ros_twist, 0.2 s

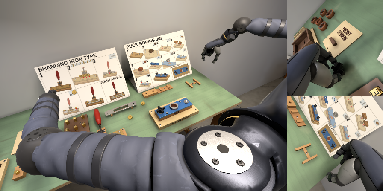R 539 -330 1029, -1 0 -100, 90 43 -1, 24, tips 15 20 124, 15 74 125, 6 44 74, -10 40 66, -22 39 59. L 615 609 913, 0 0 -100, -20 -98 0, 7, tips 15 -30 124, 19 -60 126, 6 -44 70, -10 -40 62, -21 -40 56. Base. Camera 45 340 1454, 68 -30 -67, -48 -88 -9

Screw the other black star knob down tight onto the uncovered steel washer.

right_twist: {linear: {x: 0.000, y: 0.000, z: 0.000}, angular: {x: 0.00, y: 0.00, z: 0.00}}
right_gripper: {position: 0.024}
right_thumb: {thumb_x: 0.000, thumb_y: 0.000, thumb_z: 0.000}
right_index: {index_x: 0.000, index_y: 0.000, index_z: 0.000}
right_middle: {middle_x: 0.000, middle_y: 0.000, middle_z: 0.000}
right_ring: {ring_x: 0.000, ring_y: 0.000, ring_z: 0.000}
right_little: {little_x: 0.000, little_y: 0.000, little_z: 0.000}
left_twist: {linear: {x: -0.018, y: -0.050, z: 0.142}, angular: {x: 0.01, y: 0.01, z: -0.33}}
left_gripper: {position: 0.000}
left_thumb: {thumb_x: 0.000, thumb_y: 0.006, thumb_z: 0.003}
left_index: {index_x: -0.003, index_y: -0.007, index_z: 0.002}
left_middle: {middle_x: 0.000, middle_y: 0.000, middle_z: -0.013}
left_ring: {ring_x: 0.000, ring_y: 0.001, ring_z: -0.006}
left_little: {little_x: -0.002, little_y: 0.000, little_z: -0.006}
cmd_vel: {linear: {x: 0.000, y: 0.000}, angular: {z: 0.00}}
